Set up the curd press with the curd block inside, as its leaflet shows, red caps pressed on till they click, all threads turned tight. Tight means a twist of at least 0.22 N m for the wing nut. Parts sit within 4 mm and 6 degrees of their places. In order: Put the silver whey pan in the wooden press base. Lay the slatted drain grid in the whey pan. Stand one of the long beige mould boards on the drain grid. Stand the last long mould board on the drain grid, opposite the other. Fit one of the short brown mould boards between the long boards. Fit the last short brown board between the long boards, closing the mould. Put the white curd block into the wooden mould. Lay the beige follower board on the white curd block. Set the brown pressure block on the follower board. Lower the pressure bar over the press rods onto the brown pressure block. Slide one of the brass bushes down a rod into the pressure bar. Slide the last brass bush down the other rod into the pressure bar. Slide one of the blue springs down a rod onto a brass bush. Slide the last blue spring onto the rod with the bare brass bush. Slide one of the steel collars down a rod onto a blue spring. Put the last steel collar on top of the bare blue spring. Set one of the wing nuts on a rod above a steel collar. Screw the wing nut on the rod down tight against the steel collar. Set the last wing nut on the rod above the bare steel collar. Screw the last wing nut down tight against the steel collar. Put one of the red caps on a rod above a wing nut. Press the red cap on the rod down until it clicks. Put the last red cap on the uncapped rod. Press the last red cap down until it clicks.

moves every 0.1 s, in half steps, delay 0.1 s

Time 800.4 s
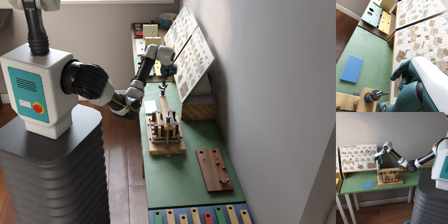C535 R503732658500600500519500598032t515514624i515579626m506543574r491540566l479539560e459720577

R500496502500516500500
R500496500500516500500
R500496500500516500500
R500496500500516500500
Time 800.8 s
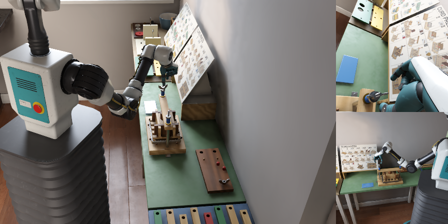C535 R503732659500600500529500596032t515514624i515579626m506543574r491540566l479539560e458720577

R500496502500516498500
R498498500500512498500
R498510500500508500500
R498520498
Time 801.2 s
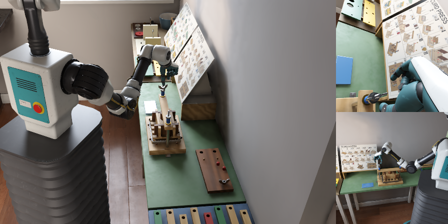C535 R504732659500600500538500592032t515514624i515579626m506543574r491540566l479539560e456720578

R498526498
R498524498
hold
R496504498
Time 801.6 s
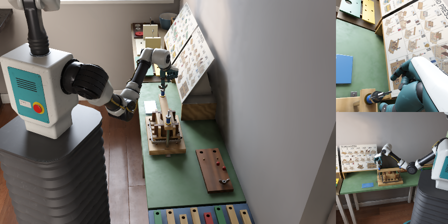C535 R504737659500600500540500592032t515514624i515579626m506543574r491540566l479539560e455721577

hold
hold
R490496499500498500500
R480496499500496500500
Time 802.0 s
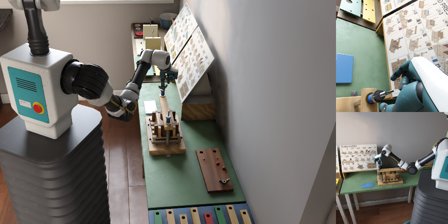C535 R503738659500600500539500592032t515514624i515579626m506543574r491540566l479539560e455722576

R470496506500492500500
R465496514500490498500
R468496528500490498500
R477496540500490500500
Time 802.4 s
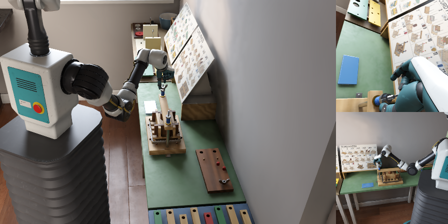C535 R498738661500600500535500594032t515514624i515579626m506543574r491540566l479539560e452722577

R491496545500488502500
R503496546502488502500t506508501
R515496541502490500500t509515501
R520496535504492500500t509523501
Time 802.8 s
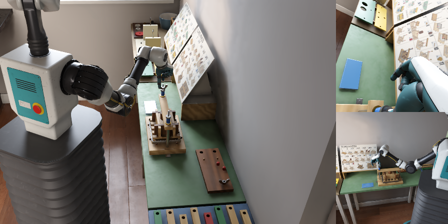C535 R498738667500600498526502596053t512494623i515579626m506543574r491540566l479539560e454716582

R524496528504494500500t507530500
R522496523504496500500t506536499
Rt507538498
R503496518t505542496
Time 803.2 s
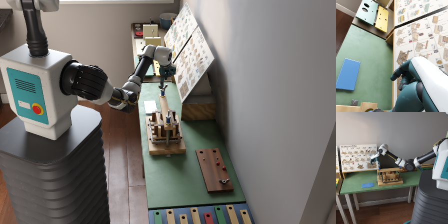C535 R502738668500600498523502597052t516495624i515579626m506543574r491540566l479539560e457714583

R493490519t503543496
R485482519t501517502i500494500
R485472517t500510501i500496499
R491464509t502519501i501486498m500500498r500501498l500500498
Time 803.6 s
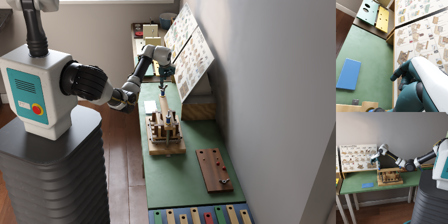C535 R500736669500600499523501597047t514497624i515575625m506543574r491540566l479539560e456714584

R495472484t503535498i503474493m500500497r500500497l500500497
R495472464502500500500t504547494i504467488m500500497l501500497
R494486448t503541491i504472488m500500497r500500497l501501497
R494496440t502527490i503482492m500500497r500500497
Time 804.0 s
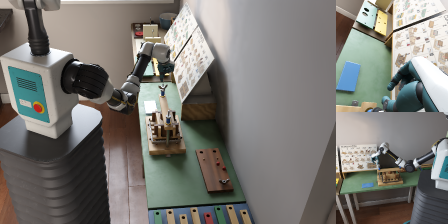C535 R499733664500600500522500597000t516536621i519545616m506543570r491540563l479539556e456718580

R497496454t498490504i496522510m500500504r499500503l500500503
R498496470500494500500t499489503i497520508m500500504r499500503
R497498486498464500500t500489503i497522507m500500505r500500502l500500502
R498498496498430500500t500495501i498509501r500500501l500500502
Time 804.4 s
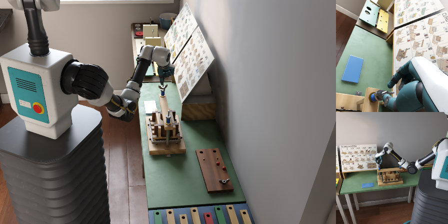C535 R499733656500600500514500599012t515527624i516564625m506543574r490540565l479539559e458721575

R500496500500408500500i499504501r500500501l500500501
R500496498500410502500
R498496498502440502500
R496494498502474502500
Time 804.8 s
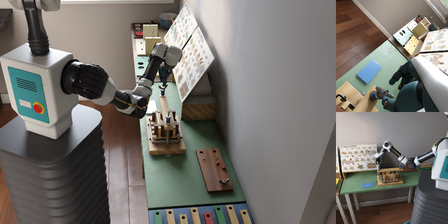C535 R500733656500600499463501593015t515526624i515568626m506543575r490540566l479539560e468717576

hold
hold
hold
R500496500500506500500t500488500i500512499
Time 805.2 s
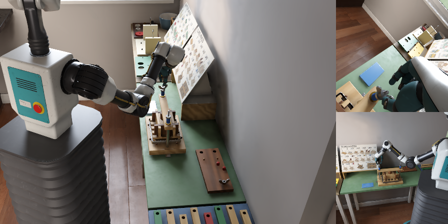C535 R499733656500600500458500591015t515526624i515568626m506543575r490540566l479539560e470715576

R500496502500512500500
R498496502500516500500i500510500
R498496500500516498500
R498496500500516498500
